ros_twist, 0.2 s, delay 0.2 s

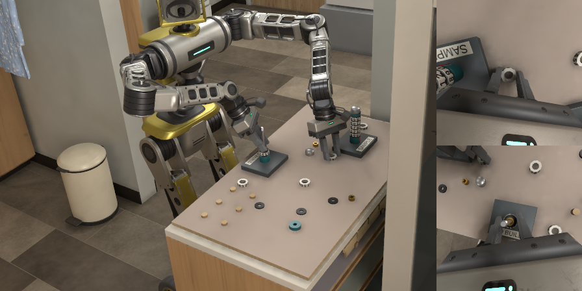R 420 -65 87, 42 26 -87, 54 -84 0, 29. L 566 84 28, 24 -8 -97, -31 -95 0, 31. Base. Camera 1522 -1225 1080, -64 56 -52, 71 70 -10

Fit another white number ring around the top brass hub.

right_twist: {linear: {x: -0.039, y: -0.070, z: 0.066}, angular: {x: 0.00, y: 0.00, z: 0.00}}
right_gripper: {position: 0.042}
left_twist: {linear: {x: -0.023, y: -0.026, z: 0.101}, angular: {x: 0.00, y: 0.00, z: -0.17}}
left_gripper: {position: 0.000}
cmd_vel: {linear: {x: 0.000, y: 0.000}, angular: {z: 0.00}}
